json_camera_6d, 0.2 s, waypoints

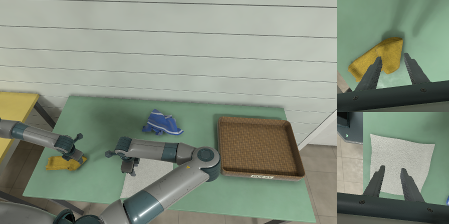R -176 296 1081, 2 59 81, 11 -80 58, 40. L -541 279 1236, -16 48 86, 90 43 -8, 57. Base. Camera 1228, -2 -58 -81
{"right": {"position": [-0.176, 0.296, 1.081], "rotation": [-0.994, -0.081, 0.079, 0.113, -0.804, 0.583], "gripper": 0.040}, "left": {"position": [-0.541, 0.279, 1.236], "rotation": [0.408, -0.763, 0.501, 0.900, 0.430, -0.078], "gripper": 0.057}, "base": [0.000, 0.000, 0.000]}

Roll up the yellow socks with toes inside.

{"right": {"position": [-0.176, 0.297, 1.081], "rotation": [-0.994, -0.082, 0.079, 0.113, -0.805, 0.583], "gripper": 0.040}, "left": {"position": [-0.538, 0.296, 1.258], "rotation": [0.443, -0.731, 0.518, 0.860, 0.510, -0.015], "gripper": 0.057}, "base": [0.000, 0.000, 0.000]}
